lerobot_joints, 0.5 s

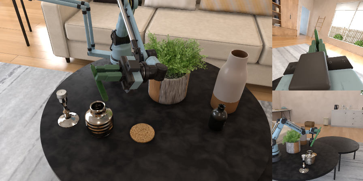R joints -35 31 124 -106 85 67, 491 95 764, 63 -73 28, -76 -51 40, 13. Camera 1006 341 1159, -75 -20 -63, -25 97 0
{"j1.pos": -35.1, "j2.pos": 31.2, "j3.pos": 124.2, "j4.pos": -106.1, "j5.pos": 84.6, "j6.pos": 66.9, "grip.pos": 13}

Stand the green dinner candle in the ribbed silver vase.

{"j1.pos": -33.0, "j2.pos": 35.4, "j3.pos": 127.4, "j4.pos": -115.7, "j5.pos": 102.1, "j6.pos": 74.1, "grip.pos": 0}
